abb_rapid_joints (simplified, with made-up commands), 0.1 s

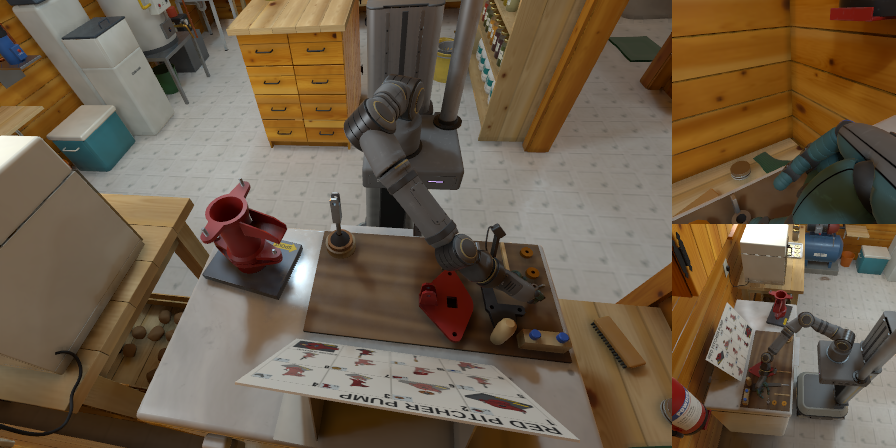R joints 22 69 53 86 17 28 -37, 503 293 55, -44 58 -68, 80 60 0, 16, tips 13 20 105, 13 59 105, 5 37 62. Torso joints 581. Base. Camera 880 -30 722, -61 -15 -78, -13 99 -9
MoveAbsJ [22.2,68.9,53.0,85.7,17.3,27.7,-36.6], v10, fine, tool0;
g_MoveTo 15.6;
Set_thumb [13.1,19.8,104.5];
Set_index [12.9,59.2,105.3];
Set_middle [5.4,36.8,62.0];
Set_torso [580.6];
Set_base [0.0,0.0,0.0];

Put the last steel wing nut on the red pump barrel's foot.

MoveAbsJ [22.0,69.7,53.0,85.7,17.3,27.2,-37.0], v40, fine, tool0;
g_MoveTo 16.0;
Set_thumb [13.0,19.9,104.5];
Set_index [12.8,59.5,105.3];
Set_middle [5.4,37.0,62.1];
Set_base [0.0,-0.2,0.0];
